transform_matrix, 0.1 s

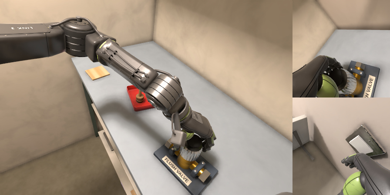R 590 -226 1211, 90 42 -7, 43 -87 25, 96, tips 15 -12 123, 21 106 124, 4 106 125, -13 107 122, -28 104 102. L 553 -22 924, -1 -1 -100, -91 42 0, 67, tips 15 -5 124, 21 -87 125, 4 -88 125, -13 -89 122, -27 -88 110. Camera 290 -188 1359, 37 64 -67, 89 -46 6
right matrix: -0.041 0.426 0.904 0.590 0.253 -0.871 0.422 -0.226 0.967 0.246 -0.072 1.211; gripper: 0.096; thumb: 0.015 -0.012 0.123; index: 0.021 0.106 0.124; middle: 0.004 0.106 0.125; ring: -0.013 0.107 0.122; little: -0.028 0.104 0.102
left matrix: -0.416 -0.909 -0.007 0.553 -0.909 0.416 -0.010 -0.022 0.012 0.002 -1.000 0.924; gripper: 0.067; thumb: 0.015 -0.005 0.124; index: 0.021 -0.087 0.125; middle: 0.004 -0.088 0.125; ring: -0.013 -0.089 0.122; little: -0.027 -0.088 0.110

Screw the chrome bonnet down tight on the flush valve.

right matrix: -0.042 0.426 0.904 0.589 0.253 -0.871 0.422 -0.227 0.967 0.246 -0.071 1.211
left matrix: -0.022 -1.000 -0.011 0.553 -1.000 0.022 -0.008 -0.024 0.008 0.011 -1.000 0.923; thumb: 0.015 -0.006 0.124; index: 0.021 -0.088 0.125; ring: -0.013 -0.088 0.122; little: -0.027 -0.090 0.109
